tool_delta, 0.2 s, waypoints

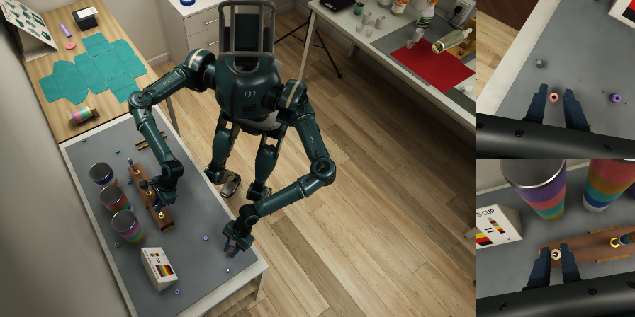R -323 1137 505, -42 86 -28, -55 0 83, 16. L -39 1228 355, -34 86 -37, -75 -1 67, 26. Base. Camera 1287, -1 84 54, 100 1 0

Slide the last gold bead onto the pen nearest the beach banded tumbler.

R488500521500500500484 L500500500
